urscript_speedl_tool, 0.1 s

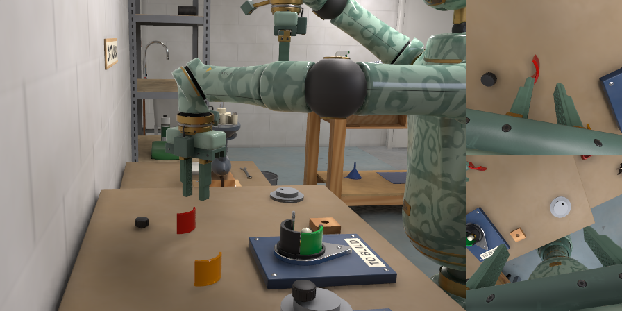R 111 66 1125, 0 100 0, 9 0 100, 110. L -66 290 944, 1 100 0, 83 -1 -56, 30. Base. Camera 375, 1 22 97, 100 -2 0

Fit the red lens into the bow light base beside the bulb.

speedl(in_tool([0.000, 0.000, 0.000, 0.00, 0.00, 0.00]), a=5) # right
rq_move(0) # right
speedl(in_tool([0.001, -0.023, 0.014, 0.03, 0.01, -0.03]), a=5) # left
rq_move(185) # left
set_base([0.000, 0.000, 0.00])
